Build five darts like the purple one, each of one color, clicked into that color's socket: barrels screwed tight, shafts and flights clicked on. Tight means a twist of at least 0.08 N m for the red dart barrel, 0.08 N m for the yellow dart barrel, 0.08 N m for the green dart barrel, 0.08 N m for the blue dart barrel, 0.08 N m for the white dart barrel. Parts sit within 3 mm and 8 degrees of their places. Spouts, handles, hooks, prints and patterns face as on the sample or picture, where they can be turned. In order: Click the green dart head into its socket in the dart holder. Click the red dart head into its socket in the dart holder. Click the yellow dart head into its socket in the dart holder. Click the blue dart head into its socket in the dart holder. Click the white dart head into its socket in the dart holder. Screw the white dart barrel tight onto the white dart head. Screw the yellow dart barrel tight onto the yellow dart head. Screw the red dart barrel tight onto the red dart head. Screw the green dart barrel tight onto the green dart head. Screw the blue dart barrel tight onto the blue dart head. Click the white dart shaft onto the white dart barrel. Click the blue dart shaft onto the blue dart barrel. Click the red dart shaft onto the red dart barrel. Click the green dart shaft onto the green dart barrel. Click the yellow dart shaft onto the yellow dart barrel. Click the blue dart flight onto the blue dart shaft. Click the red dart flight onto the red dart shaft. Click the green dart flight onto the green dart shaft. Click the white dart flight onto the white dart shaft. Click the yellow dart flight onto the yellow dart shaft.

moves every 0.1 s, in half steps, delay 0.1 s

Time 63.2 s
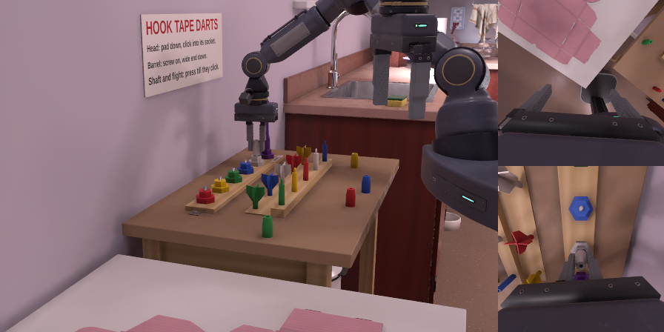C514 R504589642500600500407500538021e566484630 L549530453500600500483500598110e625452459

R502500498500620500500
R502500498500622500500
R502500498500620500500
R502500498500620500500
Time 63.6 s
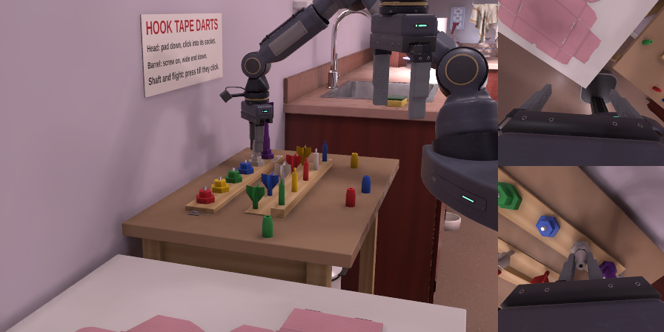C514 R504589642500600500472500596021e563483624 L549530453500600500483500598110e625452459

R502500500500622500500
R502500500500622500500
R502500500500624500500
R502500500500620500500
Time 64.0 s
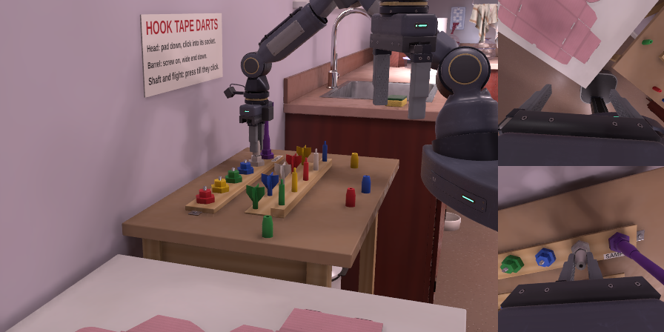C514 R504589642500600500557500582021e560482618 L549530453500600500483500598110e625452459

R502500500500618500500
R502500500500620500500
R502500500500624500500
R502500500500622500500
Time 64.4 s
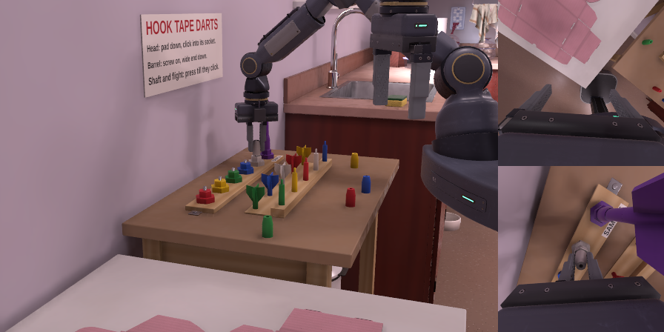C514 R503589642500600500600500496021e556482609 L549530453500600500483500598110e625452459

R502500500500620500500
R502500500500620500500
R502500500500620500500
R502500500500620500500
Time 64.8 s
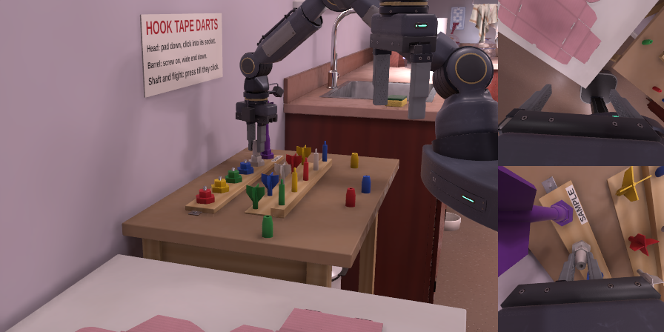C514 R503589642500600500559500420021e553484602 L549530453500600500483500598110e625452459

R502500500500620500500
R504500499500620500500
R502500500500616500510
R502500500500600500500
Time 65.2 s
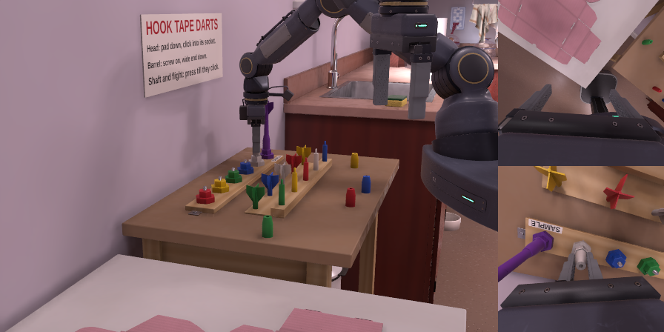C514 R503589642500600500475500403021e549487595 L549530453500600500483500598110e625452459

R502500500500574500500
R502500500500540500500
R502500500500514500500
hold
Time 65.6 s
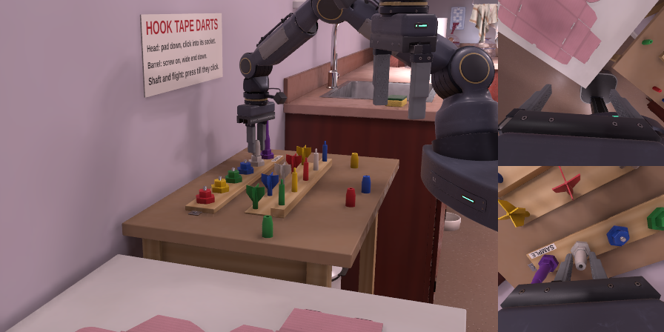C514 R503589642500600500436500423031e548489593 L549530453500600500483500598110e625452459

hold
hold
hold
R502498500500474500500
R502498500500442500500e503496508
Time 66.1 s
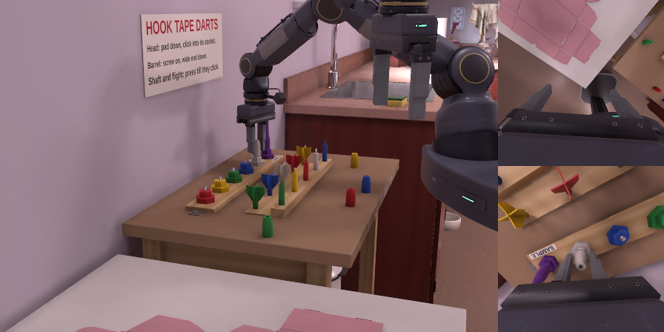C514 R504589642500600500441500419031e548488593 L549530453500600500483500598110e625452459

R502498500500412502500
R502498500500390500500
R502498500500382500500
R502496500500380500500
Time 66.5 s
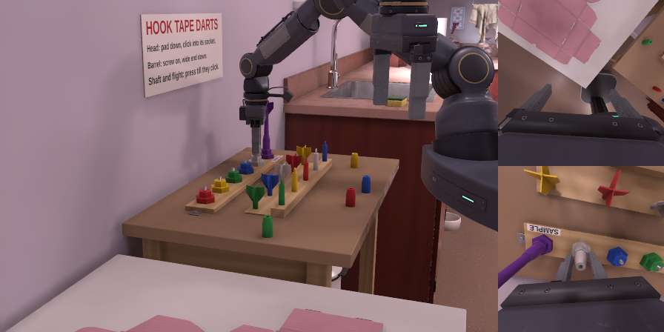C514 R504589642500600500500500400031e550486597 L549530453500600500483500598110e625452459

R502498500500380500500
R502498500500378500500
R502498500498380500500
R502498500498378500500
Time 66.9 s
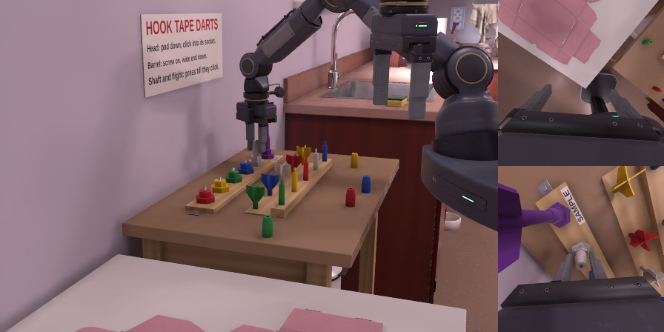C514 R504589642500600500578500438031e553483603 L549530453500600500483500598110e625452459

R502498500500380500500
R502498498500378500500
R502498498500378500500
R502498500500378500500
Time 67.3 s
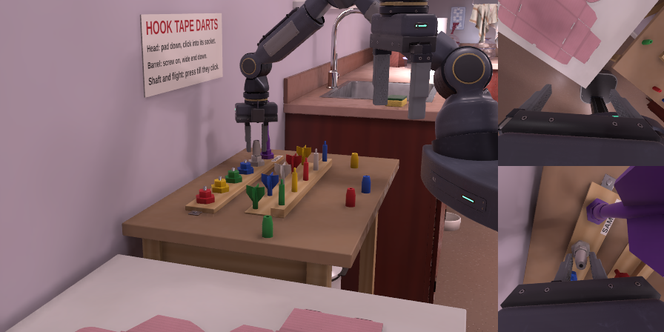C514 R503589642500600500598500521031e557482611 L549530453500600500483500598110e625452459

R504498499500380500500
R502498500498380500500
R502498500500378500500
R502498500500378500500
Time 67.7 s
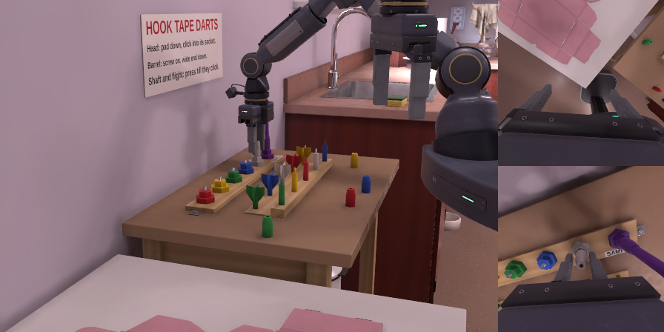C514 R503589642500600500545500589031e560482617 L549530453500600500483500598110e625452459

R502498498500378500500
R502498500500380500500
R502498500500378500500
R502500500500378500500
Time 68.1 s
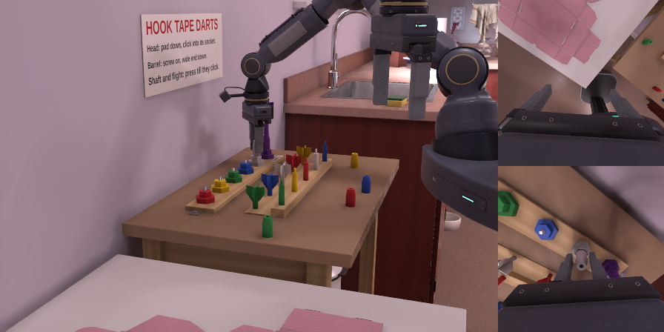C514 R504589642500600500449500586031e564483625 L549530453500600500483500598110e625452459

R502498500500380500500
R502498500500380500500
R502498500500378500500
R502500500498376500500
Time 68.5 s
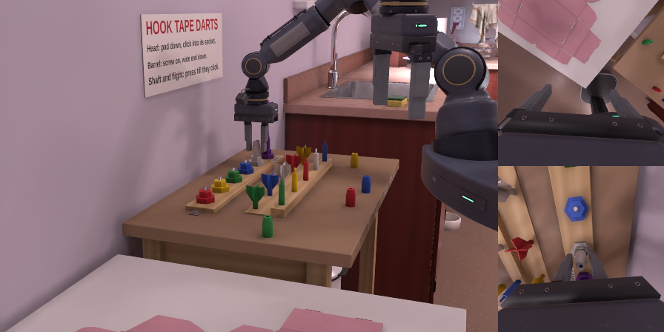C514 R503589642500600500403500525031e566484629 L549530453500600500483500598110e625452459

R502498500498380500500
R502498500500380500500
R502498498500380502500
R502498498500380502483
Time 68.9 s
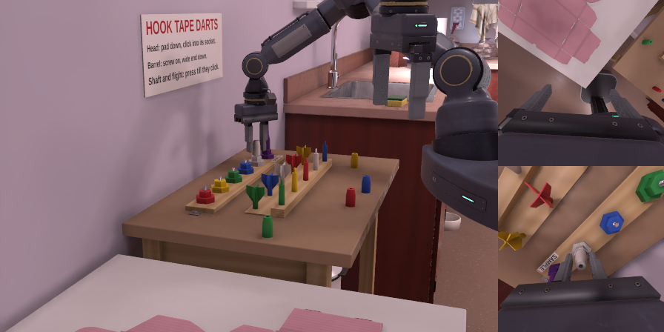C514 R503589642500600500420500440031e568487635 L549530453500600500483500598110e625452459

R504498499500402500500
R504498499500426500500
R502498500500460500500
R502498500500486500500
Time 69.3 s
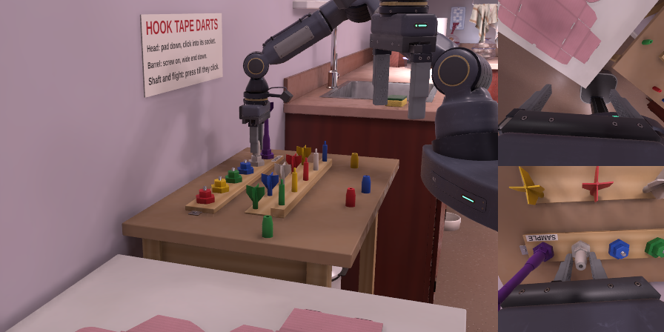C514 R504589642500600500472500404031e570489638 L549530453500600500483500598110e625452459

hold
hold
hold
hold
R502500498500528500500
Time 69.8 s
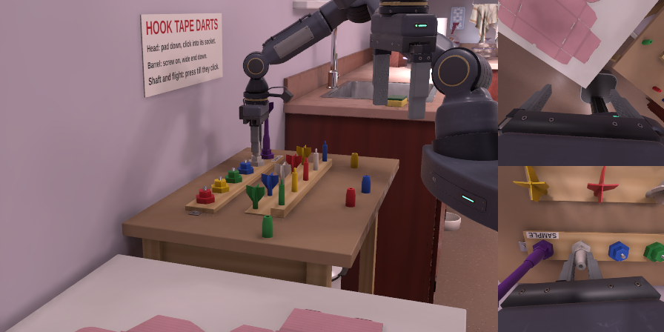C514 R504589642500600500475500403021e570489639 L549530453500600500483500598110e625452459

R502500498500558500500
R502500498500588500500
R502500498500610500500
R502500500500618500500
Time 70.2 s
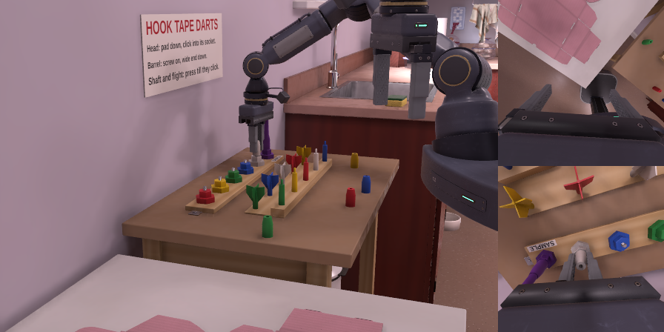C514 R504589642500600500432500426021e569487636 L549530453500600500483500599110e625452459

R502500500500622500500
R502500500500622500500
R502500500500620500500
R502500500500620500500
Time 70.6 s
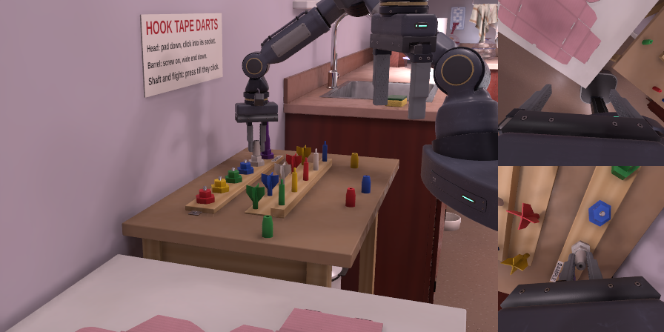C514 R504589642500600500400500507021e566485630 L549530453500600500483500598110e625452459

R502500500500618500500
R502500500502620500500
R502500500502620500500
R502500500500624500500
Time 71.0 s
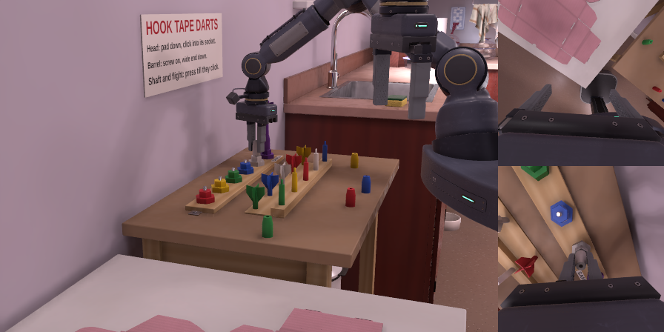C514 R503589642500600500433500574021e564483626 L549530453500600500483500598110e625452459

R502500500500622500500
R504500499500622500500
R504500499500622500500
R504500499500622498500
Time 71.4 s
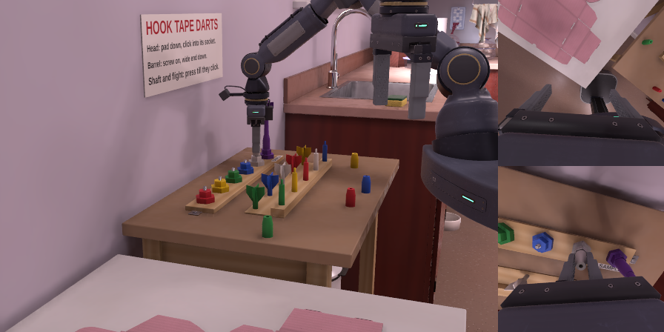C514 R503589642499600500526500596021e561482618 L549530453500600500483500598110e625452459

R504500499500622498500
R504500497500622500500
R504500497500622500500
R502500498500620500500
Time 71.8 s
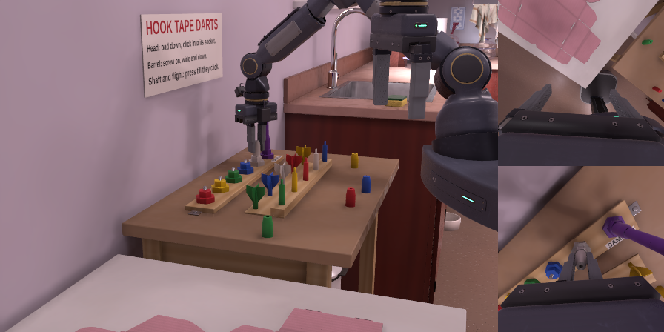C514 R503589642500600500592500540021e557482612 L549530453500600500483500598110e625452459

R502500498500622500500
R502500498500620500500
R502500498498620500500
R502500500500622500500
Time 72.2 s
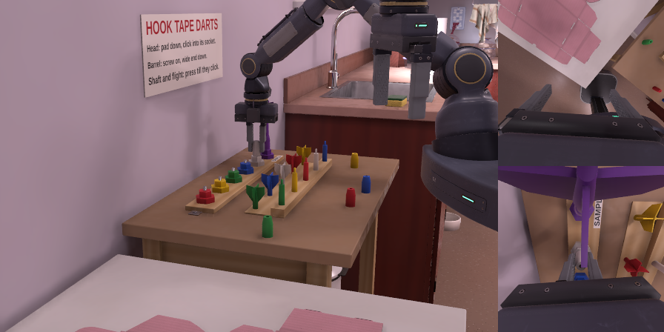C514 R504589642500600500588500453021e554483605 L549530453500600500483500599110e625452459

R502500500500620500500
R502500500500622500500
R502500498500618500500
R502500500500618500500
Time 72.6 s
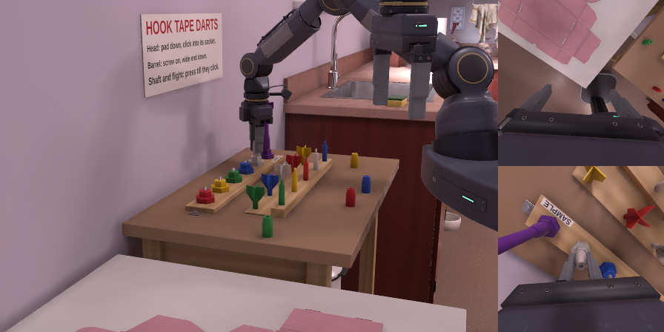C514 R504589642500600500529500404021e551485599 L549530453500600500483500598110e625452459

R502500500500616500510
R502500500500598500500
R502500500500574500500
R502500500500542500500
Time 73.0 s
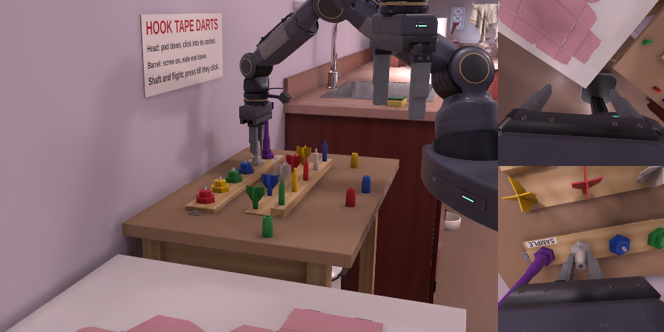C514 R504590642500600500445500417031e548489593 L549530453500600500483500598110e625452459

hold
hold
hold
R502498500
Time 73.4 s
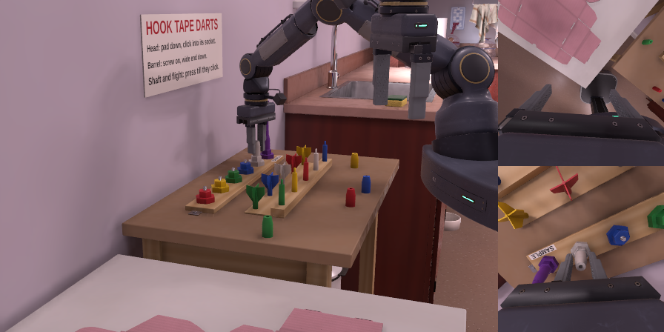C514 R504590642500600500435500424031e547489592 L549530453500600500483500598110e625452459

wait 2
R502498500500474500500
R502498500500442500500
R502498500500412500500
R502498500500392500500
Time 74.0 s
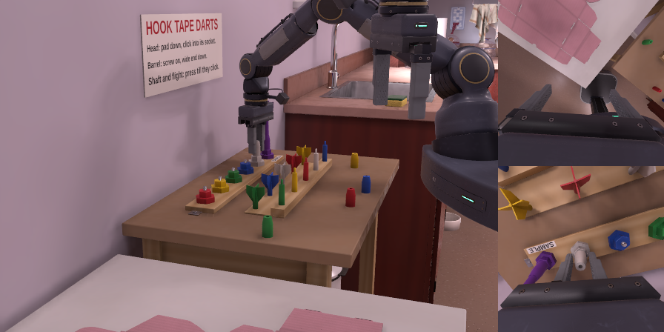C514 R504590642500600500452500412031e548488594 L549530453500600500483500598110e625452459

R502498500500382500500
R502496500500378500500
R502498500498380500500
R502498500498378500500
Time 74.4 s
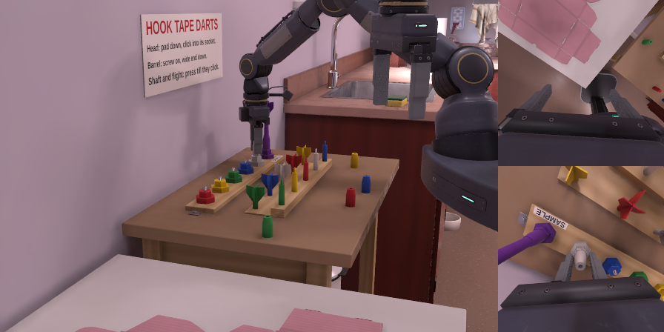C514 R504590642500600500532500405031e551485600 L549530453500600500483500598110e625452459

R502498500500380500500
R502498500500378500500
R502498500500380500500
R502498500500378500500
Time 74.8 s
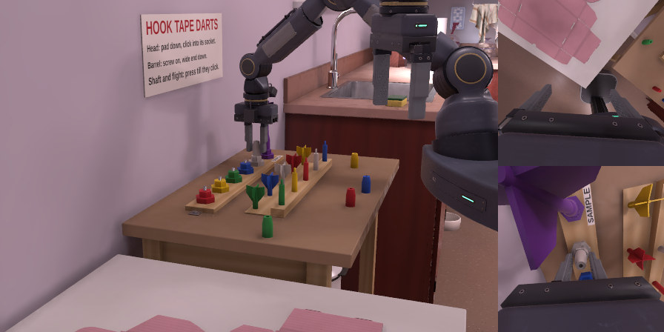C514 R503589642500600500597500477031e556482609 L549530453500600500483500598110e625452459

R502498500498378500500
R502498500498378500500
R502498500500378500500
R504498499500378500500
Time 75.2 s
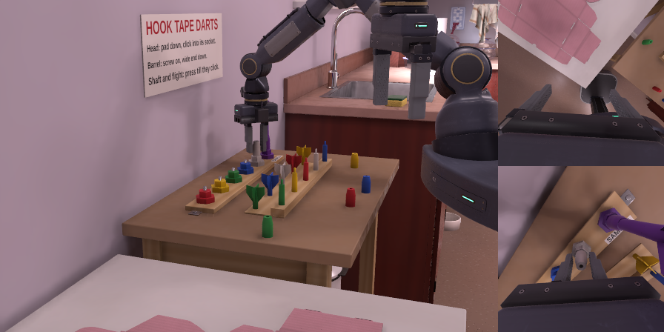C514 R503589642500600500585500552031e558482614 L549530453500600500483500598110e625452459

R504498499500378500500
R502498500500382500500
R500498498500382500500
R502498500500378500500
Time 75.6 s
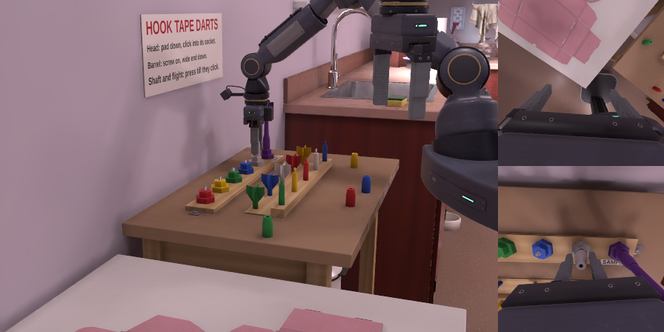C514 R504589642500600500513500599031e561482621 L549530453500600500483500598110e625452459

R502498500500380500500
R502498500498382500500
R502498500498378500500
R502500500500380500500
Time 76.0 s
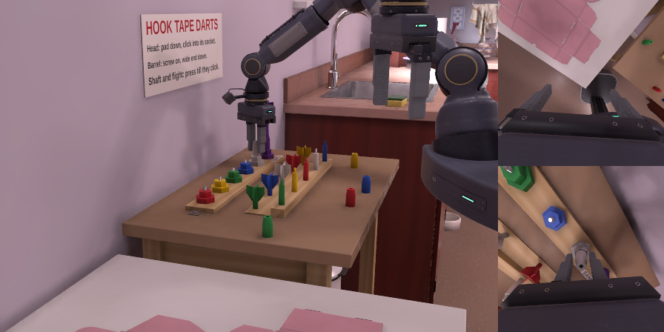C514 R503589642500600500431500572031e564484627 L549530453500600500483500598110e625452459

R502500498500378502500
R502498498500378502500
R504498499500380500500
R502498500500378500500
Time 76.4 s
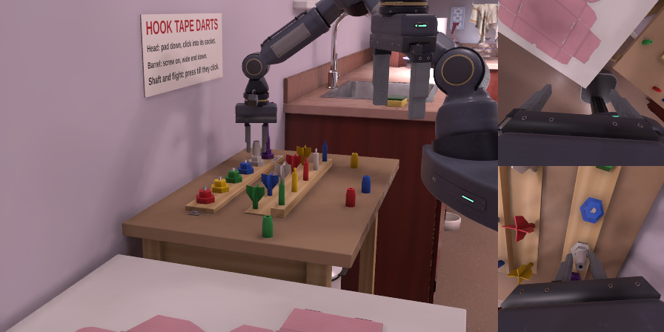C514 R503590642500600500400500492031e567486632 L549530453500600500483500598110e625452459

R502498500500378500500
R502498500500382502469
R502498500500402500500
R502498500500424500500
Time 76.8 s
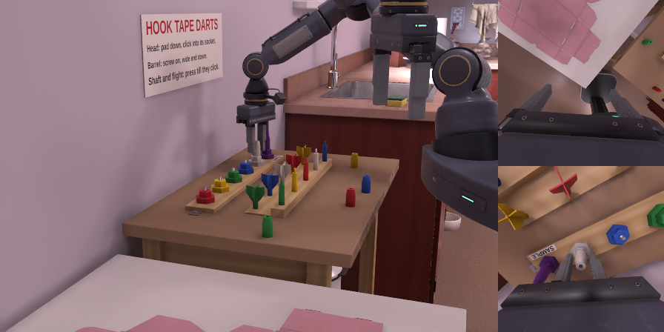C514 R503589642500600500442500418031e569488637 L549530453500600500483500598110e625452459

R502498498500458500500
hold
R502498498500498500500
hold
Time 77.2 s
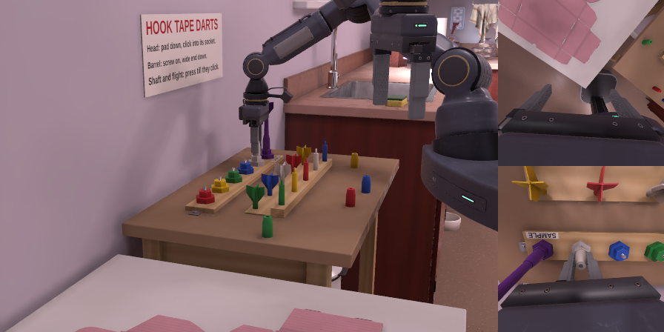C514 R503589642500600500474500403020e570489639 L549530453500600500483500598110e625452459

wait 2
R504500497500528500500
R504500497500558500500
R504500497500588500500
R504500497500608500500
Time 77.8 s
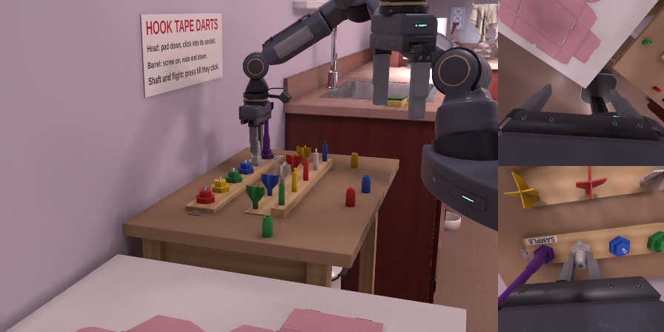C514 R503589642500600500456500410020e570489638 L549530453500600500483500598110e625452459

R502500498500620500500
R502500498500620500500
R502500498500620500500
R502500498500622500500
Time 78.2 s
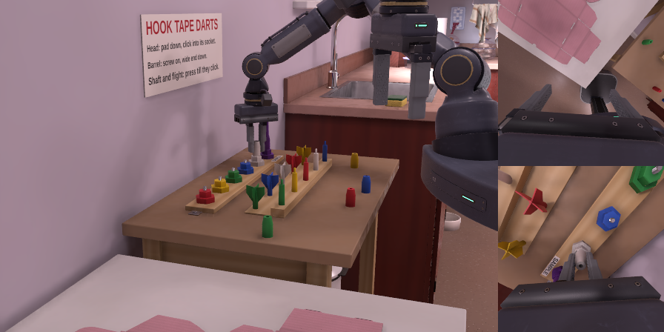C514 R503589642500600500404500472020e567486633 L549530453500600500483500598110e625452459

R502500498500624500500
R502500498500622500500
R502500498500622500500
R502500498500624500500
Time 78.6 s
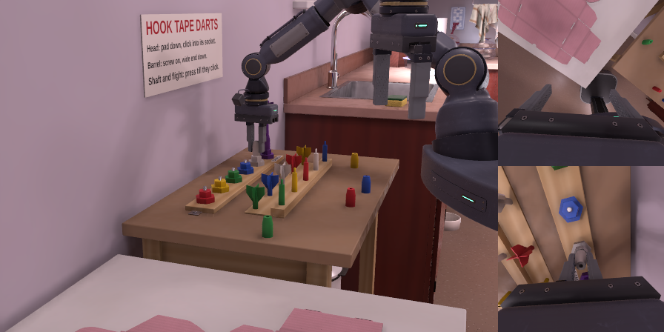C514 R504589642500600500425500566020e564483626 L549530453500600500483500598110e625452459

R502500498500620500500
R502500498500620500500
R502500498500622500500
R502500500500620500500
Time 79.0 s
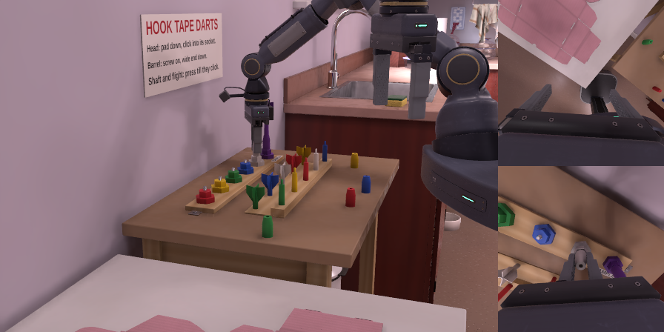C514 R504590642500600500505500600020e561482620 L549530453500600500483500598110e625452459

R502500500500620500500
R502500500500624500500
R502500500500622500500
R502500500500622500500
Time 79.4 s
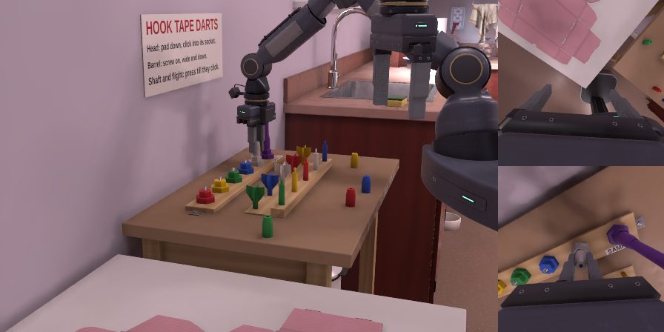C514 R504590642500600500581500559020e558482613 L549530453500600500483500598110e625452459

R502500500500620500500
R502500500500622500500
R502500500500622500500
R502500500500622500500
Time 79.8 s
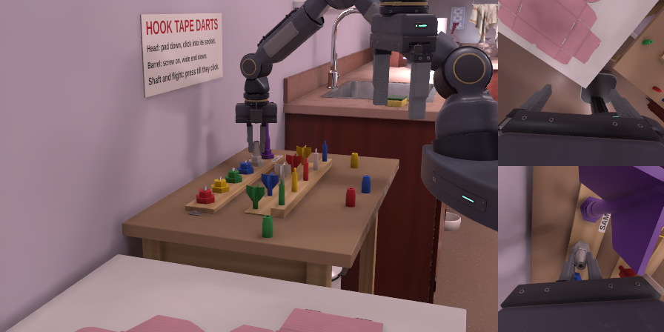C514 R503590642500600500596500474020e555483607 L549530453500600500483500598110e625452459

R502500500500620500500
R502500500500620500500
R504500499500622500500
R504500499500624500500
